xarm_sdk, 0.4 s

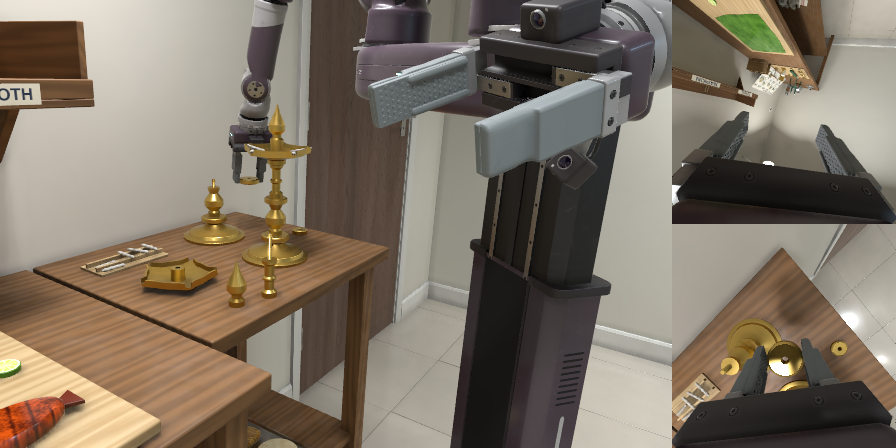R 248 -568 142, 4 -24 -97, -99 -13 -1, 48. L 293 428 376, 94 13 -31, -18 98 -13, 94. Base. Camera 447 713 403, -31 -91 -28, -95 30 5
right.set_servo_cartesian([247.8, -568.3, 142.1, -179.4, -14.0, -82.7])
right.set_gripper_position(431)
left.set_servo_cartesian([293.1, 427.9, 376.4, -157.9, 70.6, -148.8])
left.set_gripper_position(850)
base.move(0.0, 0.0, 0.0)

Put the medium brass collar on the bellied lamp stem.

right.set_servo_cartesian([309.8, -520.7, 181.9, -179.5, -14.2, -67.0])
right.set_gripper_position(339)
left.set_servo_cartesian([293.1, 428.3, 376.3, -157.7, 70.5, -148.6])
